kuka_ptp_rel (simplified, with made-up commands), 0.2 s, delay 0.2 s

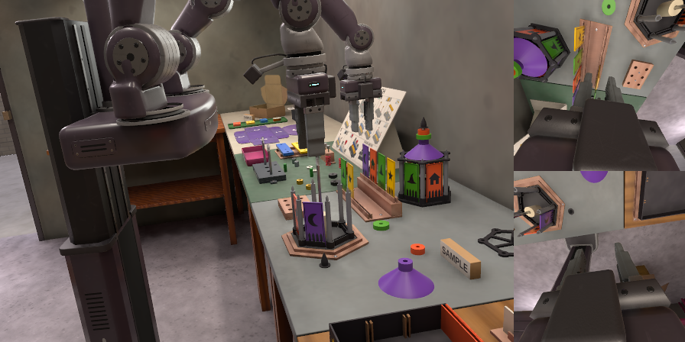R joints 8 3 31 120 0 26 -17, 334 -229 297, 0 0 -100, 14 -99 0, 52. L joints -2 42 15 84 1 39 -82, 515 172 237, -1 -1 -100, -99 -12 1, 26. Torso joints 854. Base. Camera 250 -988 475, -2 96 -27, 99 -1 -11

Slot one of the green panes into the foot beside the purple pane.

R: PTP_REL {A1 0.04, A2 -0.07, A3 0.02, A4 0.09, A5 0.02, A6 -0.05, A7 -0.06}
L: PTP_REL {A1 0.60, A2 6.98, A3 -0.35, A4 -5.75, A5 0.00, A6 -0.90, A7 -0.60}
